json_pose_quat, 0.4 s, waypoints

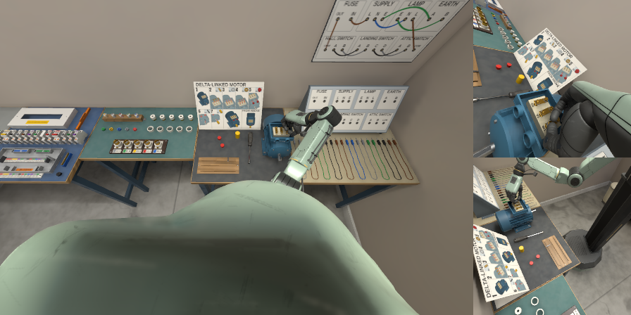R 709 -67 193, 4 4 -100, 63 77 5, 0, tips 22 43 129, 25 66 131, 8 53 86, -14 49 77. Base. Camera 92 21 914, 46 15 -88, 31 -95 0
{"arm": {"position": [0.709, -0.067, 0.193], "rotation": [0.012, 0.336, 0.942, 0.024], "gripper": 0.000, "thumb": [0.022, 0.043, 0.129], "index": [0.025, 0.066, 0.131], "middle": [0.008, 0.053, 0.086], "ring": [-0.014, 0.049, 0.077]}, "base": [0.000, 0.000, 0.000]}

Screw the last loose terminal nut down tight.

{"arm": {"gripper": 0.004, "thumb": [0.019, 0.039, 0.129], "index": [0.027, 0.072, 0.131], "middle": [0.008, 0.053, 0.085]}, "base": [-0.001, 0.000, 0.000]}
